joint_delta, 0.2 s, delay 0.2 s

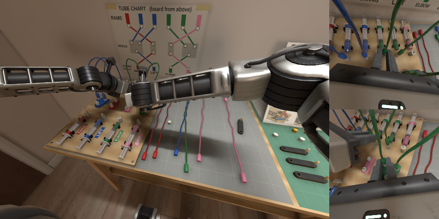R joints 97 -10 -108 83 -133 56 86, 489 205 61, 66 38 -65, 50 -86 0, 12. L joints 100 68 -113 110 -128 35 50, 554 279 61, 74 -20 -64, -26 -97 0, 12. Torso joints 300. Base. Head 13 43. Camera 121 18 378, 71 16 -68, 22 -98 0

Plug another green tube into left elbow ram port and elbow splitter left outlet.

R473493484484475489510488 L461491503485458479528488 B500500500
